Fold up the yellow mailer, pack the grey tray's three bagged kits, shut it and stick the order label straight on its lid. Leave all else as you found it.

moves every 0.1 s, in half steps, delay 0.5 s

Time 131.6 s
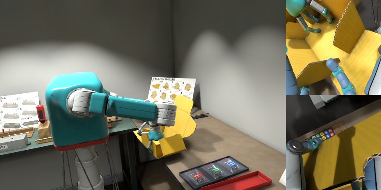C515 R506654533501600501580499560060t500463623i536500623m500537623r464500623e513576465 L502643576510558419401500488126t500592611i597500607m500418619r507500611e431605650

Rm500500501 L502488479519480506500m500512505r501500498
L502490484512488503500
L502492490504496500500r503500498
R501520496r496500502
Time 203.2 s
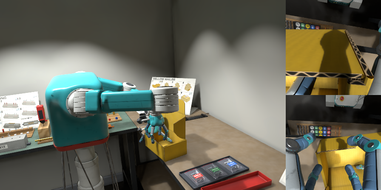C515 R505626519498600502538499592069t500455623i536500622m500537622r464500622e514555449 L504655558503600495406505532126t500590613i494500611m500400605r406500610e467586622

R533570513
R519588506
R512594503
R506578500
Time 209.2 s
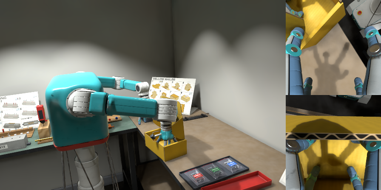C515 R521654531500600500532499595082t500453623i547500623m500548623r453500623e514572465 L502626577515594469410499456126t500573623i570500624m500427623r427500623e450578651

hold
hold
hold
Li503500499
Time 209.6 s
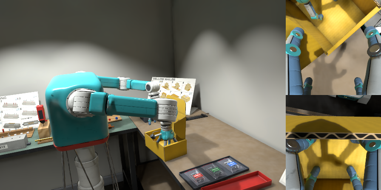C515 R521654531500600501532499595080t500453623i546500623m500547623r453500623e514572465 L519625573514594469410499456126t500573623i572500623m500427623r427500623e460577640

hold
Li502500499
Rr496500500 L498498499
L477496497
L455496495i501500499
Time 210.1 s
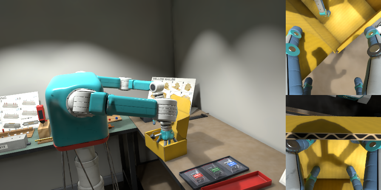C515 R521654531500600500532499595080t500453623i546500623m500546623r453500623e514572465 L522625573514594469410500456126t500573623i574500623m500427623r427500623e461577639

Rm500499500 L443496497e480498529
Ri502500501 L440498499i499500500
L438498505
Rr497500501 L433494510i499500501
L428482512
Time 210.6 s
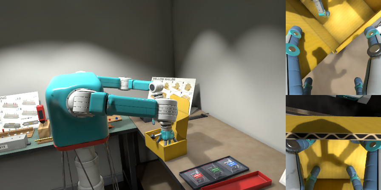C515 R521654531500600501532499595080t500453623i547500623m500546623r453500623e514572465 L518625572515594469410500456126t500573623i575500622m500427623r427500623e459577641

L429476510i499500501
L457482506
L486492503
Rm500500501 L500498500
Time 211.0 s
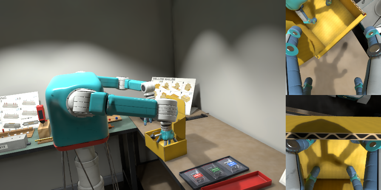C515 R521654531500600501532499595080t500453623i547500623m500546623r453500623e514572465 L505625573515594469410500456126t500573623i574500622m500427623r427500623e453577649

hold
hold
hold
R501500507
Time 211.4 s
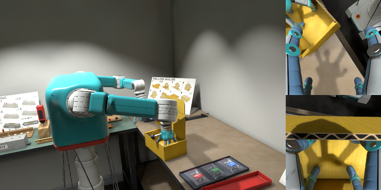C515 R521654531500600501532499595080t500453623i547500623m500546623r453500623e514572465 L493621575515594469410500456126t500573623i573500623m500427623r427500623e448576654

R503486519498502499500r497500501
R506480539503502493500
R506480550506500485500i499500500r502500500
R508486544507500483500i498500499m500500499r503500499
